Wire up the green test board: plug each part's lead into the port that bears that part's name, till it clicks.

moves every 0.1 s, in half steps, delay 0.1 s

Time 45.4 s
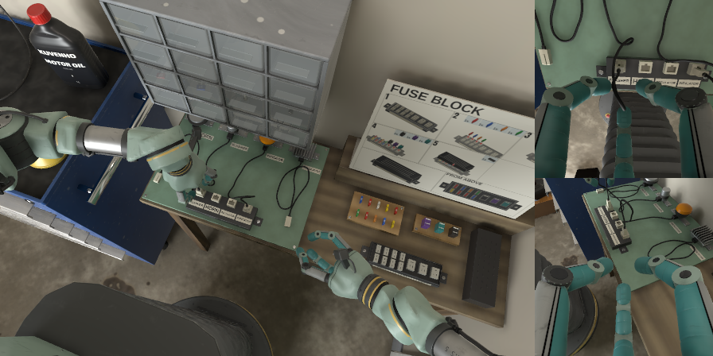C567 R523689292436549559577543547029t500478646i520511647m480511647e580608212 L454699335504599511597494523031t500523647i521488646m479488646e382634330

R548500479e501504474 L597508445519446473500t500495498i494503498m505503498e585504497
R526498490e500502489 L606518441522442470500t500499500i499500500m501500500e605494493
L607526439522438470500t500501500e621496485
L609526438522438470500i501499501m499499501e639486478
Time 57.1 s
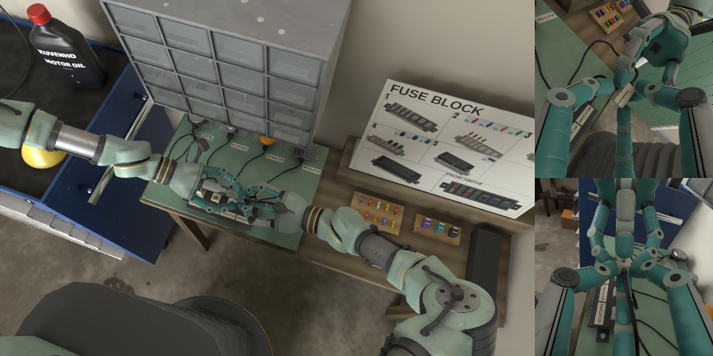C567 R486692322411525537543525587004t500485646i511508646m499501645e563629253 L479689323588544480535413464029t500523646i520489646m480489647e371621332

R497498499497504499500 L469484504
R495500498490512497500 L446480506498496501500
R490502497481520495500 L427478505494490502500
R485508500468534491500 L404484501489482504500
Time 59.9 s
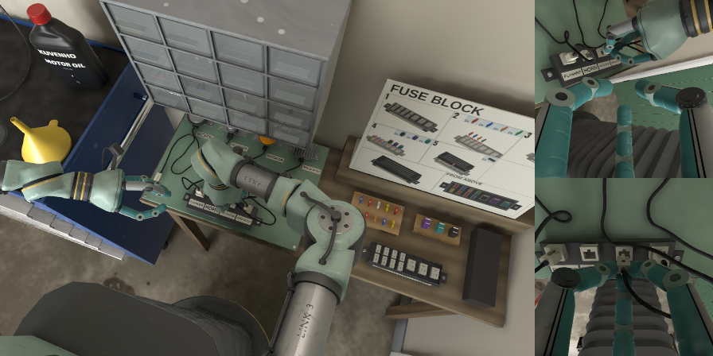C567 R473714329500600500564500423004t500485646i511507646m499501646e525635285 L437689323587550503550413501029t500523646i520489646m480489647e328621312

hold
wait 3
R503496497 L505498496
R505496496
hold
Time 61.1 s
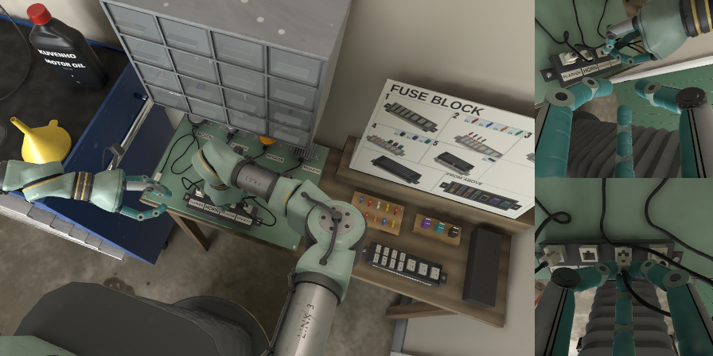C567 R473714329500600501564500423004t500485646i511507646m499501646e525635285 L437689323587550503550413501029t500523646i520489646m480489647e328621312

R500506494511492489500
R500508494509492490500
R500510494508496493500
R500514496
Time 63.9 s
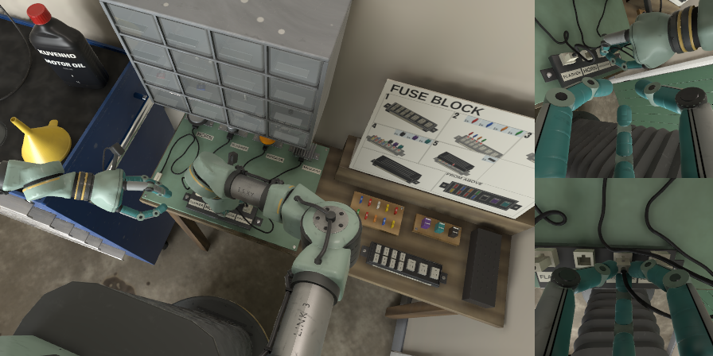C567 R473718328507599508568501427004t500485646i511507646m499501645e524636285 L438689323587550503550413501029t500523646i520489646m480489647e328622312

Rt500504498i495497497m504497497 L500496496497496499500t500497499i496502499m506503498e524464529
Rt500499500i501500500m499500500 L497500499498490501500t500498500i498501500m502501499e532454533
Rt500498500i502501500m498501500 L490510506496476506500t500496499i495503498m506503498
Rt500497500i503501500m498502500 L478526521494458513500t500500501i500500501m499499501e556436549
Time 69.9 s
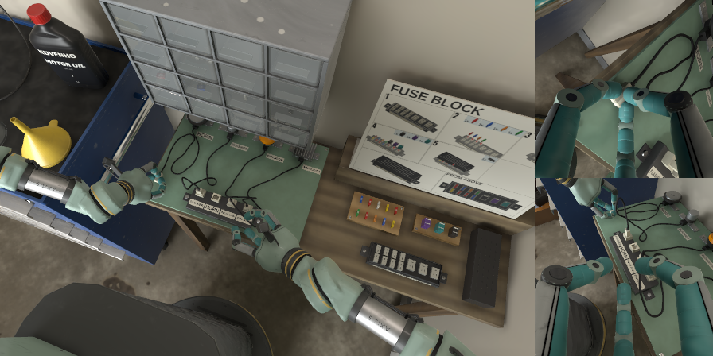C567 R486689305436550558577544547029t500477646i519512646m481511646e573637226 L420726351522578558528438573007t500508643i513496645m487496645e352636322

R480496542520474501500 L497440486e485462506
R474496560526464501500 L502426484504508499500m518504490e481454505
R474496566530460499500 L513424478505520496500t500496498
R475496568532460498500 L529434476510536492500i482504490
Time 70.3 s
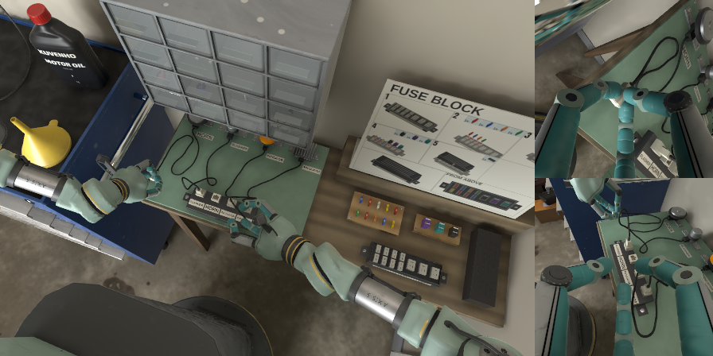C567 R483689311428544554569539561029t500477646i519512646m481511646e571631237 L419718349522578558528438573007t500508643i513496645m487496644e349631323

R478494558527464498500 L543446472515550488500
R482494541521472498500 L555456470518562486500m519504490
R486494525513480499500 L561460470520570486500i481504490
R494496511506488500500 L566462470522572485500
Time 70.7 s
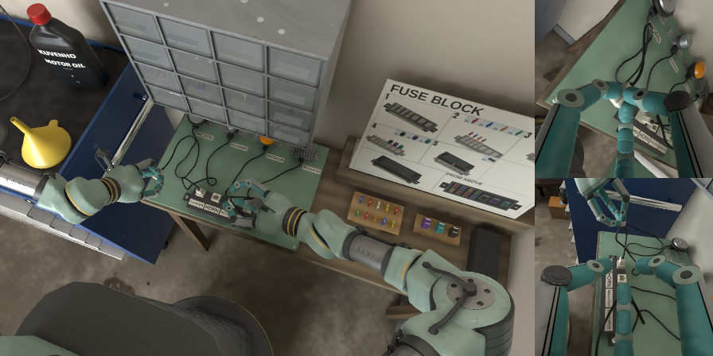C567 R479688322418537543554526580029t500477646i519512646m481511646e564621256 L426708345541572555542431559007t500508643i513496645m487496644e344626322

L566462472522574485500
R499498498 L568464471521574483500
L566464472521574483500t500497498i481503490
L566464472521574483500m519503490
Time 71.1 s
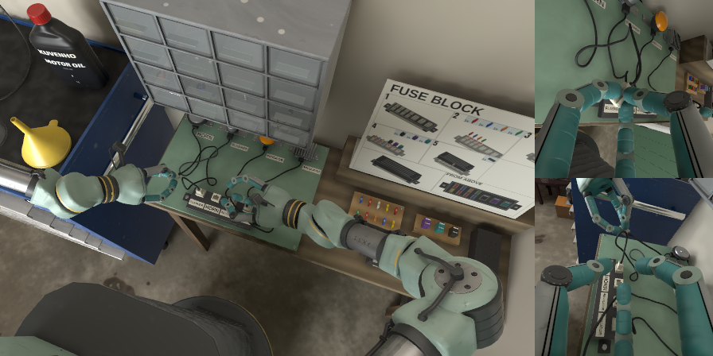C567 R478688323415536540549524584029t500477646i519512646m481511646e561620259 L439701340568561540554421528007t500508643i513496645m487496645e342624321

L566464472520572486500
L569464473520572486500t500497499
L569464473520572486500t500498499i480504489m520503489
L563466475518568486500
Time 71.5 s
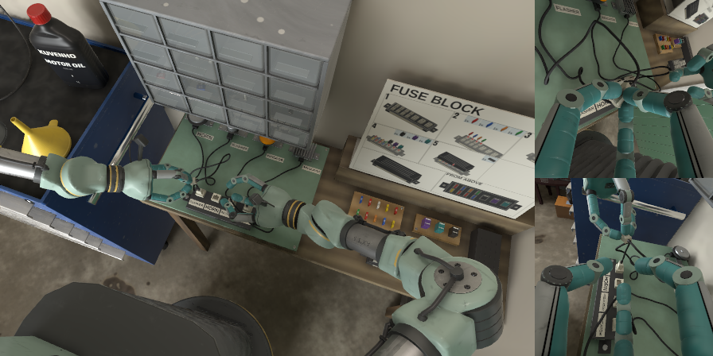C567 R478688323415536540549524584029t500477646i519512646m481511646e561620259 L451695335585551514552415495007t500508643i513496645m487496645e343625321

L555468476516560487500i480503489
L542474481513546489500
L530482484509532490500t500498499
L516488492504518494500
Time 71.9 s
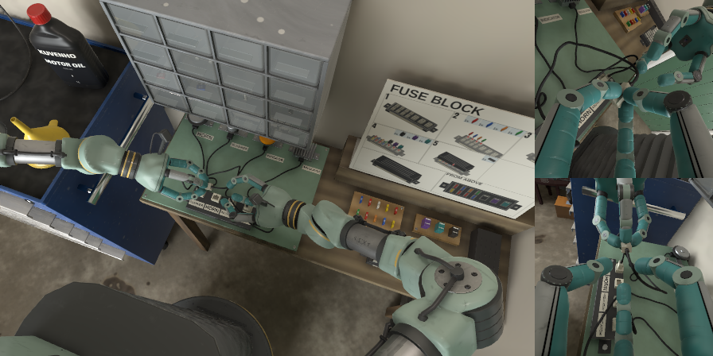C567 R478688323415536540549524583029t500477646i519512646m481511646e561620259 L461690331589544486539413469007t500508643i513496645m487496645e347634321

hold
hold
Lt500499499
hold
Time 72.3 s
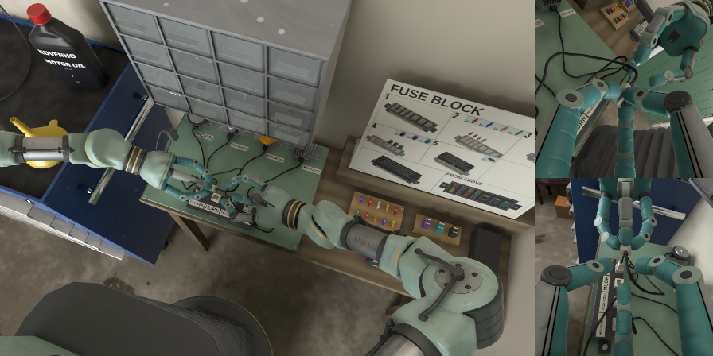C567 R478688323415536540549524583029t500477646i519512646m481511646e561620259 L463689330588542480534413464007t500508643i513496645m487496645e349636321

R497498499 Lt500499500
R493500503503500501500
R483502507
R473508513503500503500 Lm521502489
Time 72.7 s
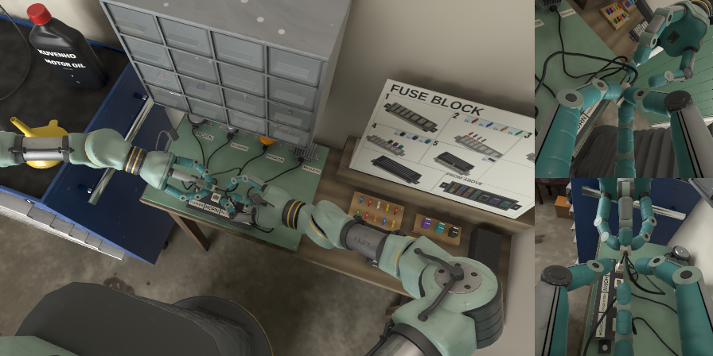C567 R477688324415535540549524584029t500477646i519512646m481511646e561620259 L463689330588542480534413464007t500508643i513496645m487496645e349636321

R463510516503500503500
R462512517 Li480502489m520502489
R467508515t500504500i497498500m503498500 Lt500499500
R476506509501500502500
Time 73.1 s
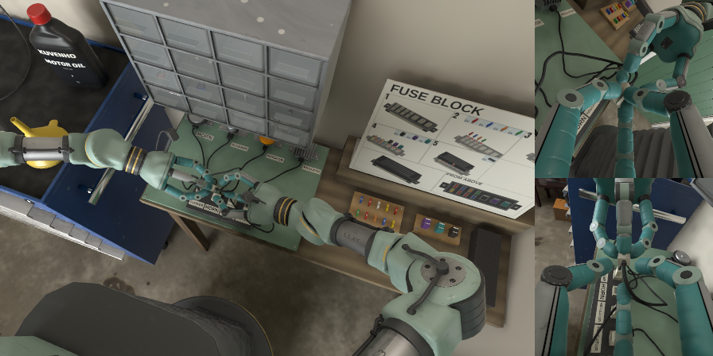C567 R472690326415533540549523584029t500477646i519512646m481511646e558625262 L463689330588542480534413464007t500508643i513496645m488495645e349636321

R484502504t500505500i497498500m504498500
R491502499t500505500i497498500m504498500 Lm521503489
Rt500504500i497498500
R499498498t500505500i496498500m503498500 Lt500500499
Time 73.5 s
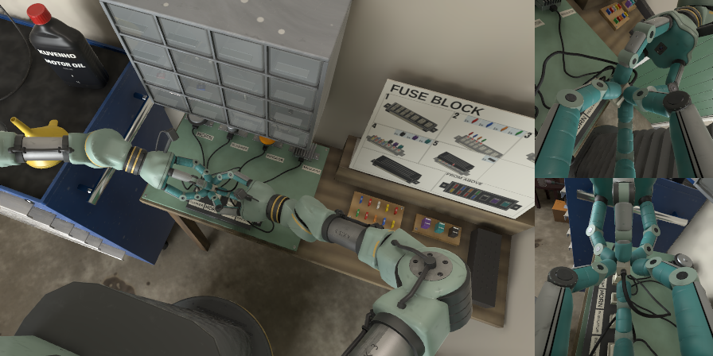C567 R469691328414533540549524584019t500483646i516510646m485509646e556627264 L463689330588542480534413464007t500508643i513495645m488495645e349636321

Rt500499500i496497500m503498500
Ri495497500m503498501 Lt500501500
Ri495496499m504498500 Lt500494497i484508491m516507491
Ri494496499m504498500
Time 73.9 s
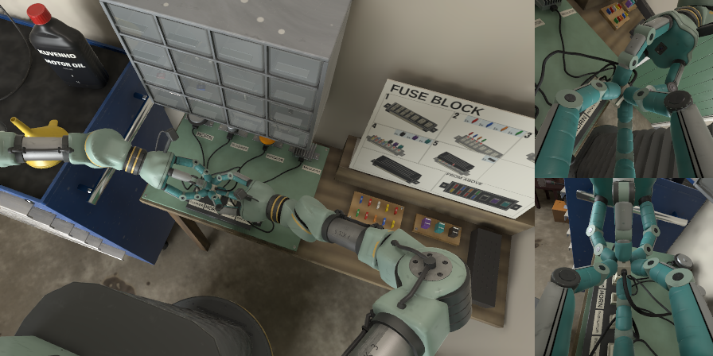C567 R469691328415533540549524584015t500483647i514509648m489507647e556627264 L462689330588542480534413465008t500508643i513494645m488495645e349636321

Ri498499499m505497500 Lt500495497
Lt500497498m517506490
Rm505497500 L503496497i484507491
Rm505497500 Li483507490
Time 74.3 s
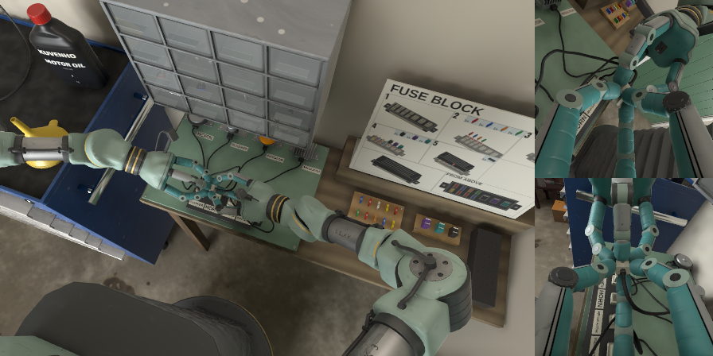C567 R469691328415532541549524584012t500482647i514508648m493504647e556627264 L462689330588543480534413465006t500506642i512495645m487496645e349636321

Rm505497500 Li483507491
Rt500505498i492496496m506497496 Lm518505490
Rt500513494i482490490m515491488
Rt500520490i473485482m523487480
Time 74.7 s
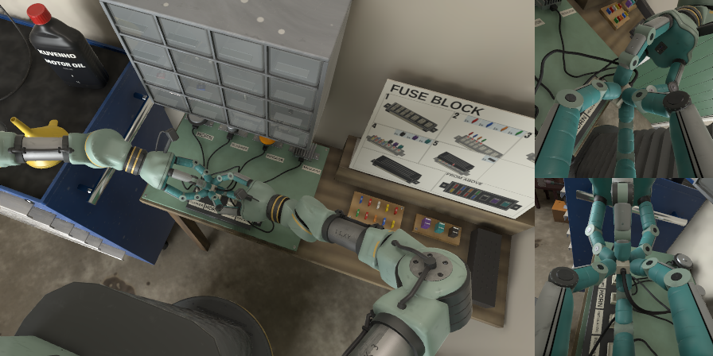C567 R469691328415532541549524584009t500482647i514508648m497502648e556627264 L463689330588542480534413465006t500506642i512495645m487496645e349636321

Rt500522488i472484479m524486478 Lm517505491
Ri474484481 Li482507490
Rm523487480 Li482506490
Ri476484482
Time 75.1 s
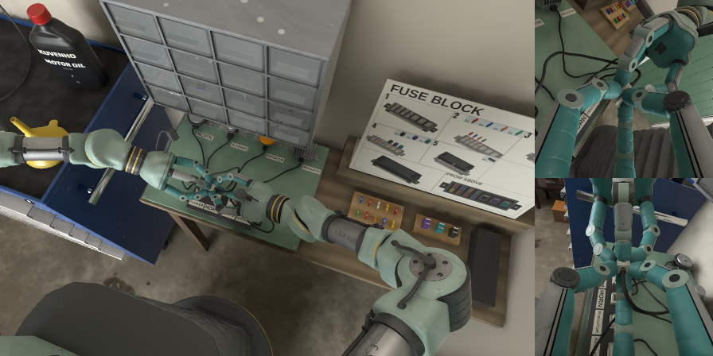C567 R469691328414532540549524584003t500485646i510507646m499501645e556627264 L463689330588542480534413464006t500506642i513495645m488495645e349636321

Lt500498499i481505490m517505491
Lt500499499i490503495m509503496
Lt500499500i500501500m501500500
Lt500501500i501499500m499499500
Lt500503500i502499500m498499500
Lt500505500i502498499m497499500
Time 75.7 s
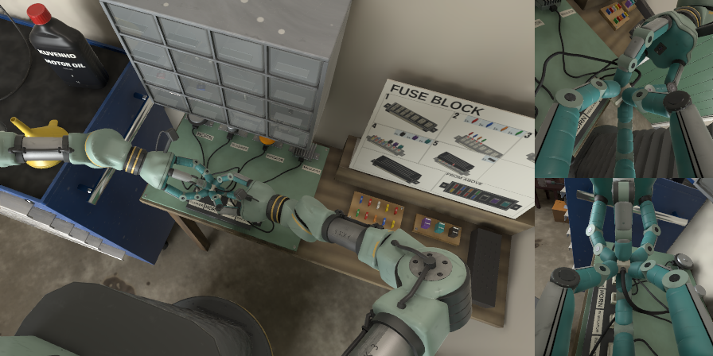C567 R469691328414533540549524584003t500485646i510507646m499501645e556627264 L463689330588542480534413464009t500507642i515495646m487494645e349636321

Rt500518490i479485484m520488483 Lt500509502i504497500m494497501
Rt500514493i483487489m516491488 Lt500510504i504496501m493495502
Lt500509503m492494502
Lt500506502i502497501m497497501
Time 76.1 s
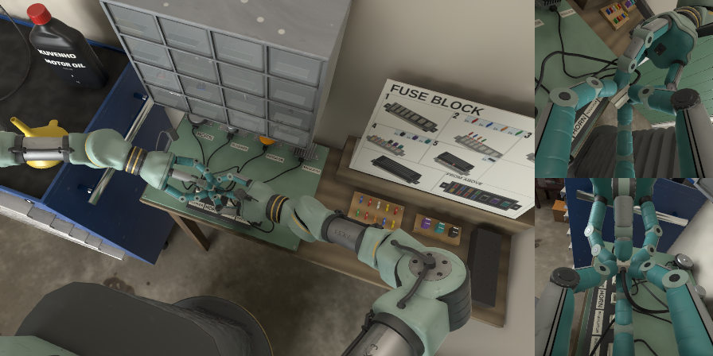C567 R469691328414533540549524584004t500484646i511507646m499501645e556627264 L463689330588542480534413464021t500515644i518492646m483491645e349636321

Lt500504501
Lt500502501m501501500
hold
Lt500501501
L497496499
L489492500
L475486503
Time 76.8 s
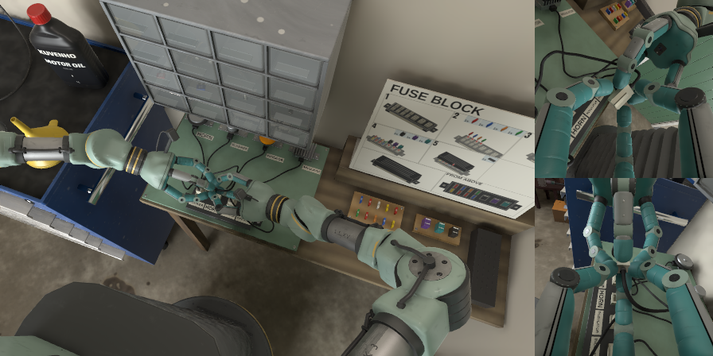C567 R469691328414533540549524584004t500484646i511507646m499501645e556627264 L463689330588542480534413465030t500523647i520489646m480489646e349636321

R499500498495506498500 L456480502507500502500
R495502498488514496500 L435476500513502501500
R492506497478526494500i481488488 L418478494527504502500
R488510496468536491500 L407486483541508501500
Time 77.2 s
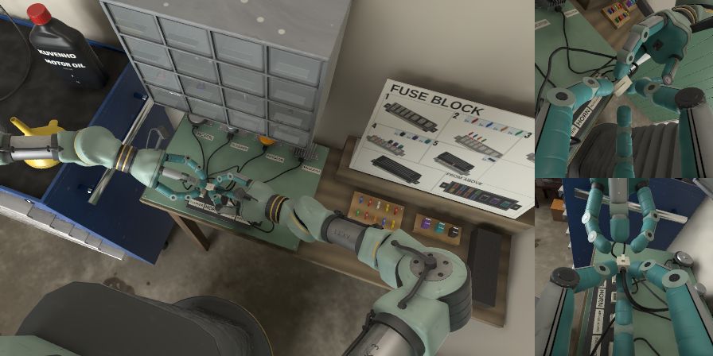C567 R469692329416534542551525582004t500484646i511507646m499501645e556627263 L457687331588543481534414462030t500523647i520489646m480489646e343633319

R487512494460544490500 L405496471555508502500
R487514494454550488500 L404504463563510501500
R489516494454552486500e483592468 L409506460563510503500
R490516497454554486500e469568497 L415506465561510502500
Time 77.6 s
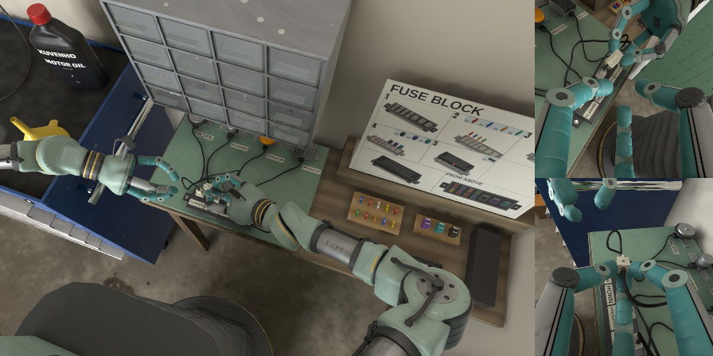C567 R467694329429549551570538561004t500484646i511507646m499501645e558637257 L440686327587548491533429438030t500523647i520489646m480489646e329628311

R490514502452556487500 L429504468550508502500
R488516503452558487500 L447504476539506500500
R488516503451558485500e446492566 L468500485524504501500
R487518501451556485500e438476578
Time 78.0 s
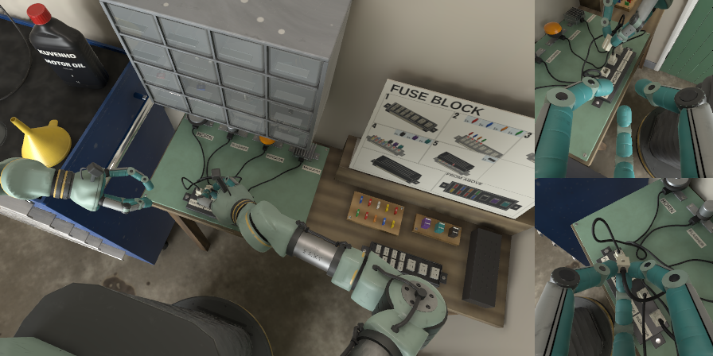C567 R466698329451568554587544524004t500484646i511507646m499501645e552647258 L427687322587550502530452417030t500523647i520489646m480489646e317625300

R490516502451556485500t500516491i479487485m519489485
R490518502449556486500t500514493i481488488m516491488
R488516503450556487500
R488516503452554487500m516491487
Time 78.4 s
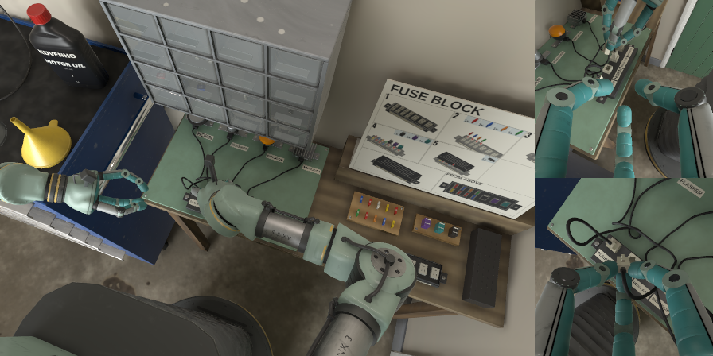C567 R464702329474586544591537482004t500484646i511507646m499501645e541643271 L425688322586550504529457415030t500523647i520489646m480489646e316625298

R487516501452554487500
R488516503451554485500
R491518504454552486500
R492522507459546488500
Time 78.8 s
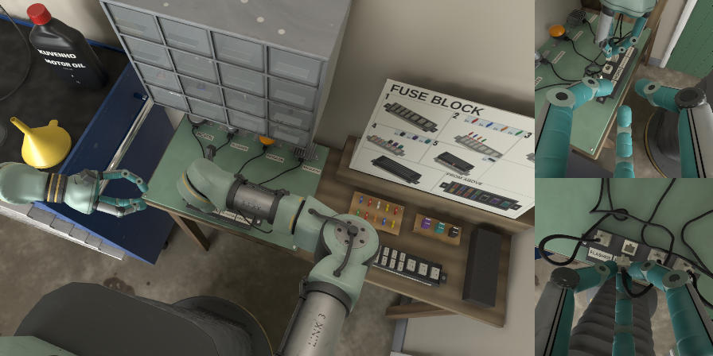C567 R462706330492597522581520445004t500484646i511507646m499501645e528639282 L425688322586550504529457415030t500523647i520489646m480489646e316625298

R497526510468534491500
R501528514479524495500
R505526513488512498500
R506520510496506500500
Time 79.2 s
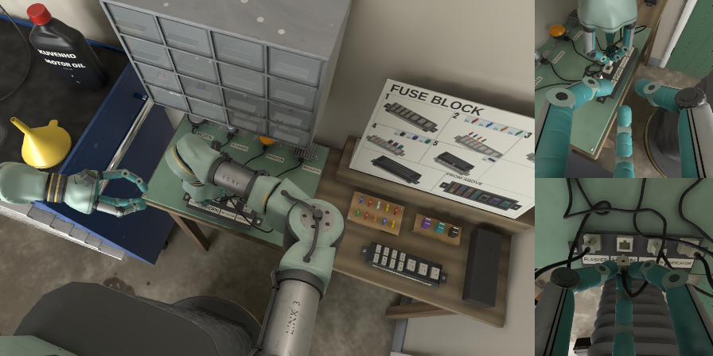C567 R462710331500600502566501425004t500484646i511507646m498501645e516639287 L425688322586550504529457415030t500523647i520489646m480489646e316624298

R505512507
hold
hold
hold
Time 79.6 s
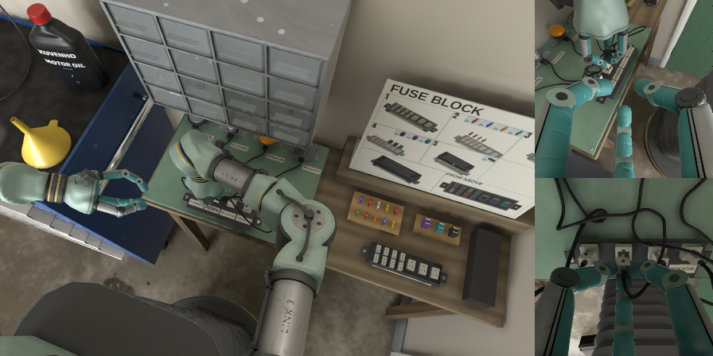C567 R462713333500600499564499423004t500484646i511507646m498501645e514640287 L425687322586550504529457415030t500523647i520489646m480489646e316624298

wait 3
R503496497 L504496494
hold
hold
R503498497
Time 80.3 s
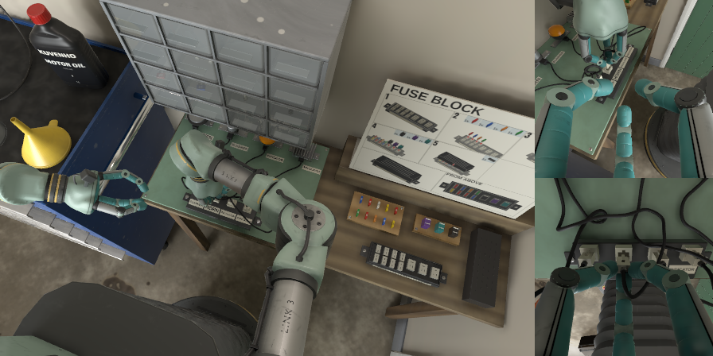C567 R462713333500600500564499424004t500484646i511507646m498501645e514640287 L425687322586550504529457415030t500523647i520489646m480489646e316624298

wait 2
R501498497504498499500
R500500496507496495500
R500502494512494493500 L503498497
R500504494516492492500
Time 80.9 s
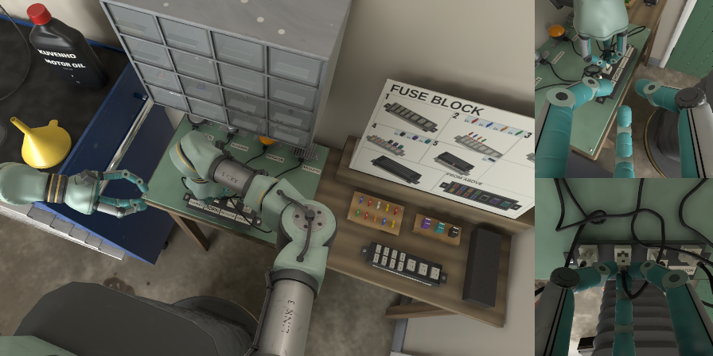C567 R463714333501600501565500424004t500484646i511507646m498501645e514640287 L425687322586550504529457415030t500523647i520489646m480489646e316624299

R500504494516492492500
R500506494514492492500
R502510495510494494500e497494503
R502512495e495496504
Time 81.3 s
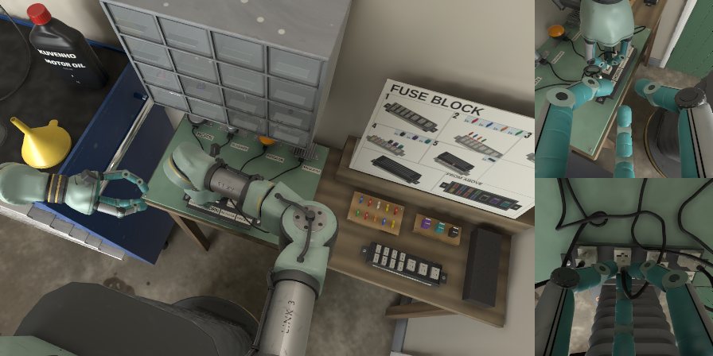C567 R462715333506599510569503427004t500484646i511507646m498501645e515640287 L425688322586550504529457415030t500523647i520489646m480489646e316624299

R503516497e493500503
R501520497t500515492i481487486m517490486
R503522497t500517491i478485484m520489484
R503524497t500519489i476484482m522488482
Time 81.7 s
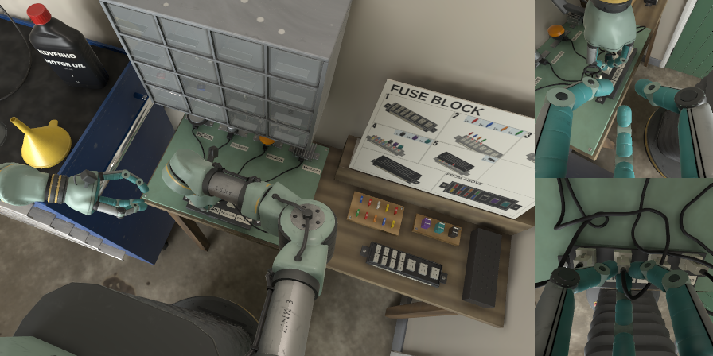C567 R462717332508599513570504428003t500485646i510507646m499501645e515640287 L425688321586550504529457415030t500523647i520489646m480489646e316625299

Rt500520489i476483482m522487481
hold
R504504499
R504498499
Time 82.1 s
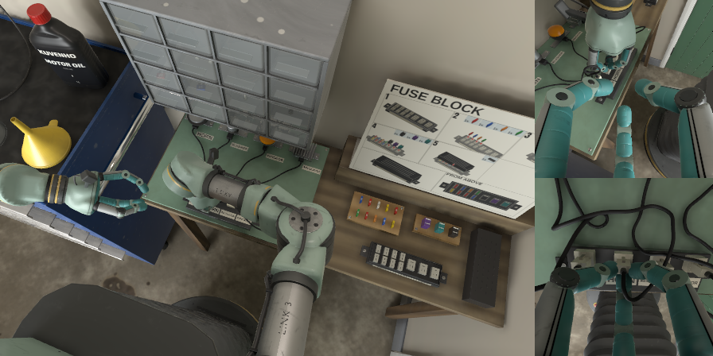C567 R462719332507599513570504428003t500485646i510508646m499501644e514641287 L425688321586550504529457415030t500523647i520489646m480489646e316625299

R504494499
R504492499
hold
R503492497
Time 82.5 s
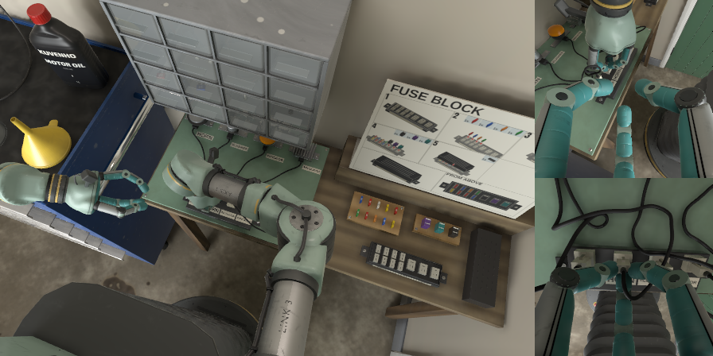C567 R462718332508599513570504428003t500485646i510507646m499501645e514640287 L425688322586550504529457415030t500523647i520489646m480489646e316625299

hold
hold
R501494497t500516492i482487487m518491487
Rt500505497i493495496m506497496
Rt500499500i501500500m499500500
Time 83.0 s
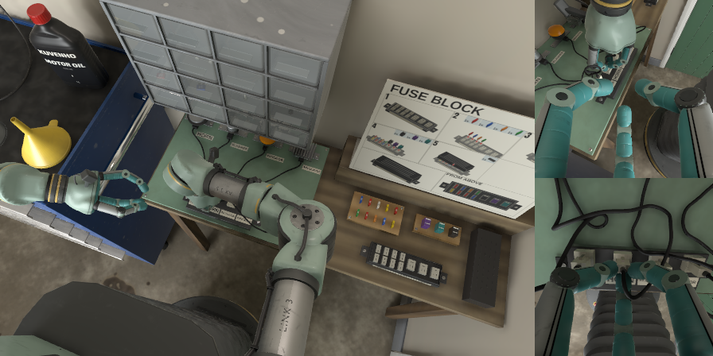C567 R463718332507599512570504428004t500484646i510508646m498501645e515640287 L425688322586550504529457415030t500523647i520489646m480489646e316624299

Rt500498500i502501500m498501500 L503496497
Rt500497500i502501500m498501500
Rt500497499i503502499m497502499
Rt500489500i509504500m484510501
Rt500492500m484510501
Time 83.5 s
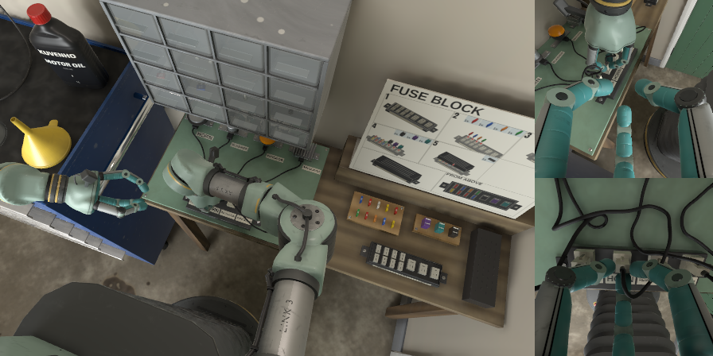C567 R463718332508599512570504428011t500480646i513509646m496502645e515640287 L425688322586550504529457415030t500523647i520489646m480489646e316624299

Rt500497500m486508501
Rt500502500i503501500
hold
hold
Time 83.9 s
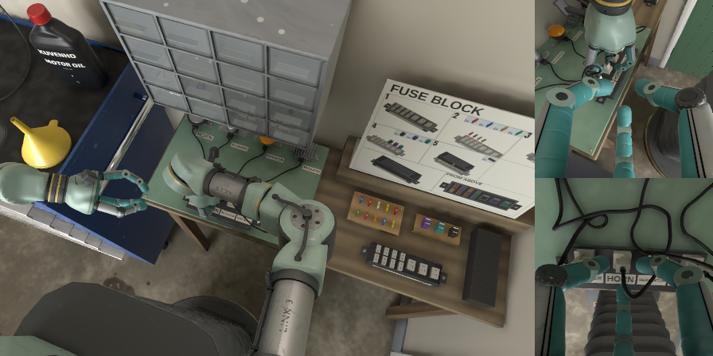C567 R463718332508599512570504428033t500474646i521513647m480511646e515640287 L425688322586550504529457415030t500523647i520489646m480489646e316624299

R501498497
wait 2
R501484497
R501466497
R501434497
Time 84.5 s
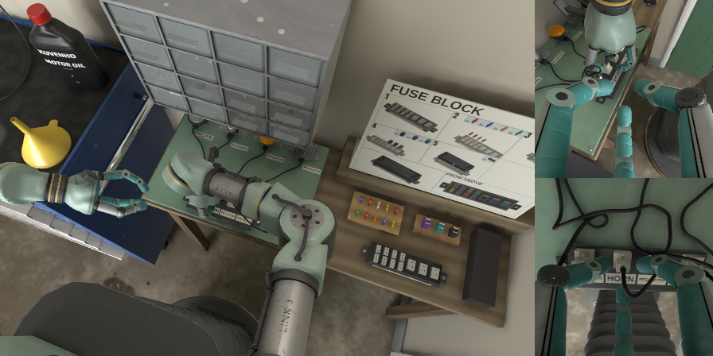C567 R463717332508599512570504428033t500475646i521513646m479512646e515640287 L425688322586550504529457415030t500523647i520489646m480489646e316624299

R500410496t500495500i505502500m496503500
R498388490t500491500i508504500m492505500
R495382481
R493390471
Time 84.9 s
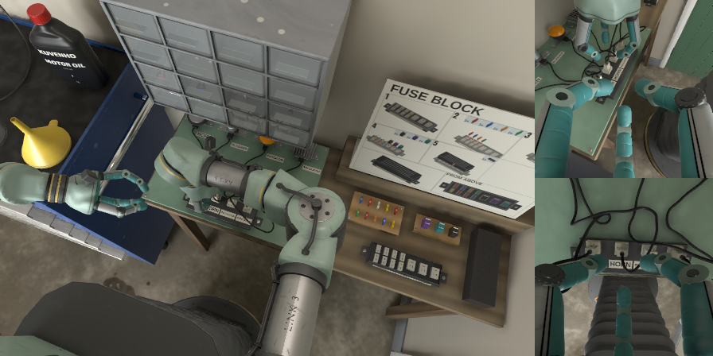C567 R462702332507599513570504428045t500469646i526515646m474515646e517631289 L425688322586550504529457415030t500523647i520489646m480489646e316624299

R490406463
R491434465
R492456473
R495478483
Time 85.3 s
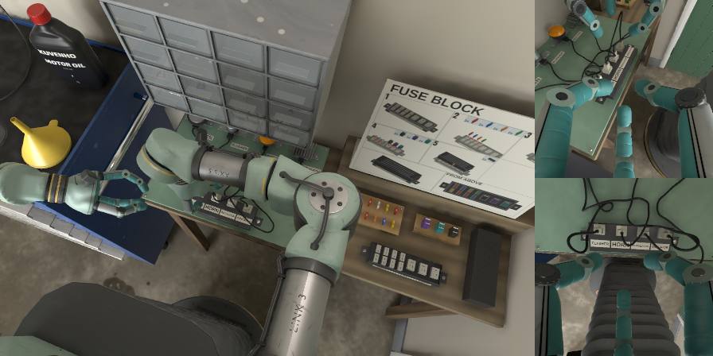C567 R460687327507599513570504428051t500466646i529517647m471517646e520620290 L425688322586550504529457415030t500523647i520489646m480489646e316624299

hold
hold
hold
hold
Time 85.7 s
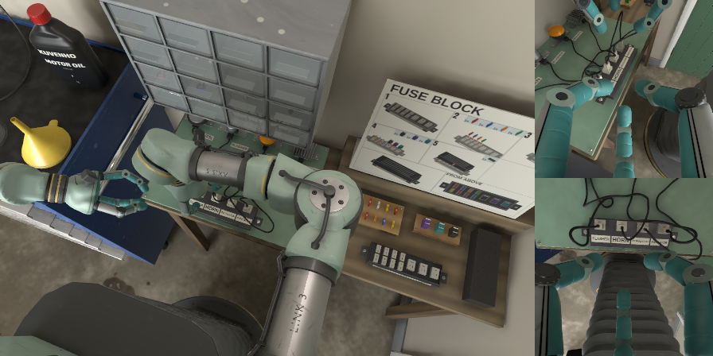C567 R460685325507599512570504428051t500466646i529517647m471517646e520618291 L425688322586550504529457415030t500523647i520489646m480489646e316625299

hold
hold
hold
hold
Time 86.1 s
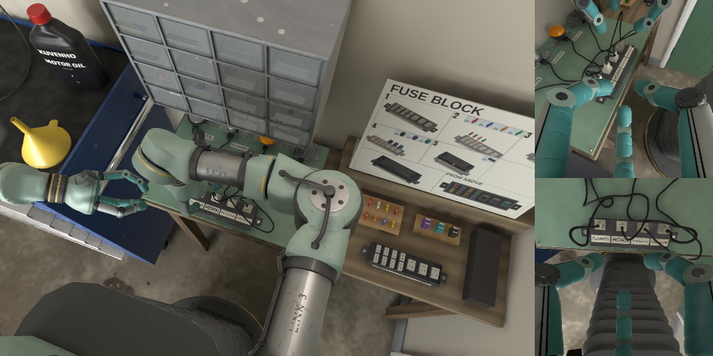C567 R460685325508599512570504428051t500466646i529517647m471517646e520618291 L425688322586550504529457415030t500523647i520489646m480489646e316624299

hold
hold
hold
hold
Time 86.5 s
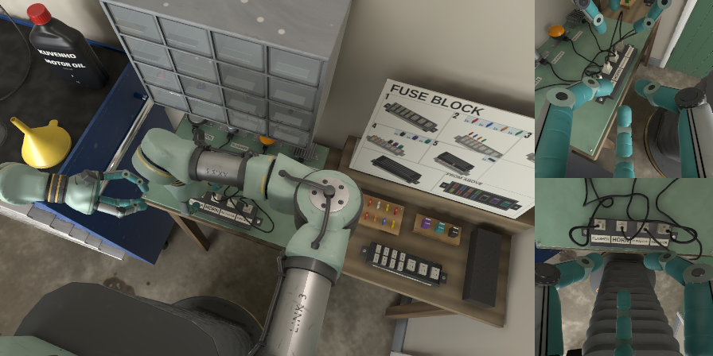C567 R460685325508599512570504428051t500466646i529517647m471517646e520618291 L425688322586550504529457415030t500523647i520489646m480489646e316624299

done
